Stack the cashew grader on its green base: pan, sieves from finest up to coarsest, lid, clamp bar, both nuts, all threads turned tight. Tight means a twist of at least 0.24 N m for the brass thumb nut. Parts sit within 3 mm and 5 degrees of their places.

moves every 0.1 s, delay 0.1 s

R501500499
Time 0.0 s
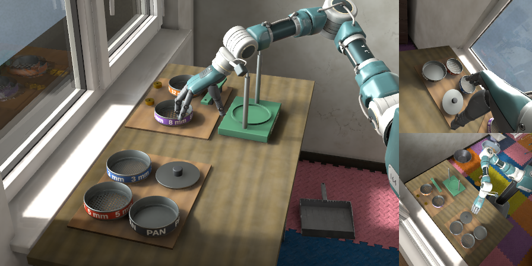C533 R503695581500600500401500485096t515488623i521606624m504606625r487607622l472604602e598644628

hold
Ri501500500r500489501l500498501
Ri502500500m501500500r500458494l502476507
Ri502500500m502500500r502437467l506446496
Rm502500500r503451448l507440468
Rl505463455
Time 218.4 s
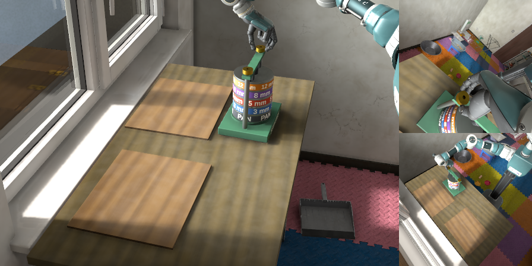C533 R555698702501600499599499486031t509521624i525567626m506567625r490543556l478542551e601636671

R501499498500496501500t506487500i499514500m500514500r500498506l501498505
R501498498500491501500t504486500i499516499m500517500r500499504l500498504
R501495498500487500500t501485500i499516499m500517500r500500502l501499506
R501492499500484500500t500485500i499516500m501517500r500500502
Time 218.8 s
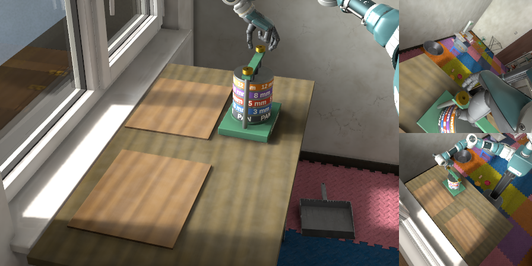C533 R555698702500600499600500492058t515509624i525582626m506582625r490541561l478540555e602635672

R501492498501483500500t500484499i500516500m501517500l501500504
R502492498501482500500t501488499i500512499m500513500r500500502l500500502
R502492498500482500500r500500502e511491503
R502492498500482501500r500500502
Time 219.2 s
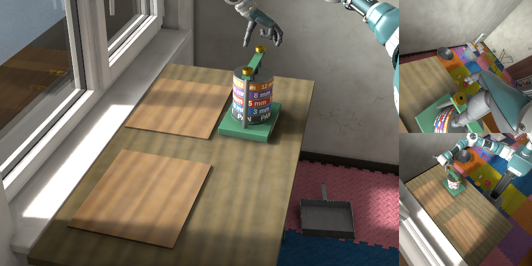C533 R555694702500600500599500516096t515490624i524603625m507604626r490541563l479539559e606632673

R502492497500482500500i500501500r500500502
R503491496500482500500e515501506
R503488495500482500500r500499501e516504507
R505485493500482500500e519502507
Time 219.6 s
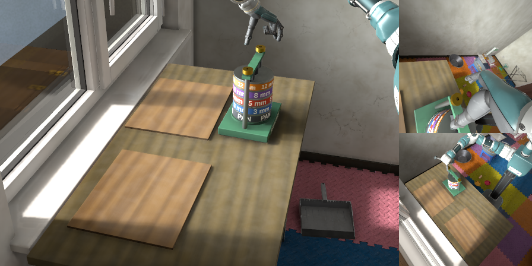C533 R555691701500600500591500542096t516488623i524605625m506606626r490541565l479539560e612630675

R506482491500482500500e519499506
R507482489501482500500e520497505
R508482488500482500500e519496504
R508482488500482500500e520497504
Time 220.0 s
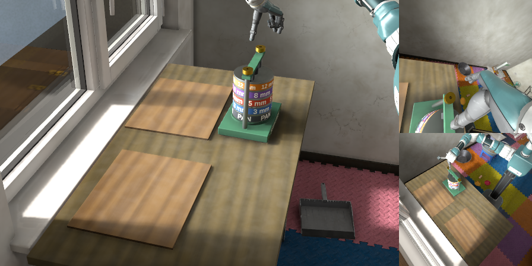C533 R557684698500600500577500564096t516488623i524604625m506606626r490540566l479539560e620630678

R508482488500483500500e520496503
R508483489500483500500e520497503
R507484489500484500500e517497502
R506488491500488500500e513500502
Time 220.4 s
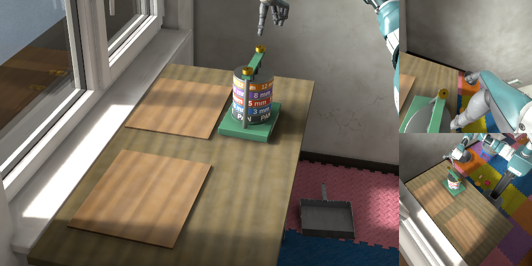C533 R560676694500600500558500581096t516488623i524604625m506606626r490540566l479539560e628629679

R504493494500492500500e508500501
R502497497
R501499498
R501500498500500500500
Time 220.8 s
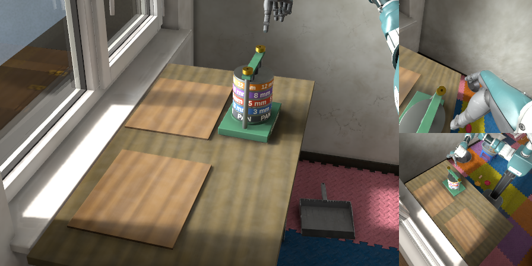C533 R562673692500600500547500588096t516488623i524604625m506606626r490540566l479539560e632628680

hold
R501500499
hold
R500500499
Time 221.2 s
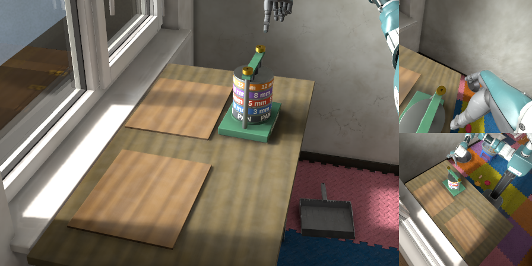C533 R562673691500600500547500588096t516488623i524604625m506606626r490540566l479539560e632628680

hold
hold
hold
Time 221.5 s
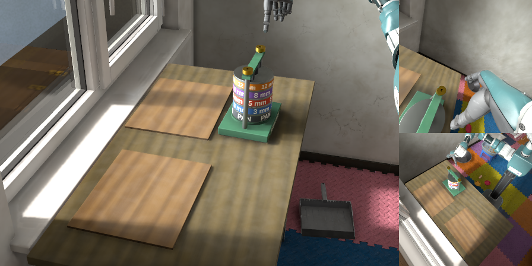C533 R562673692500600500547500588096t516488623i524604625m506606626r490540566l479539560e632628680

hold
hold
hold
hold
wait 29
done
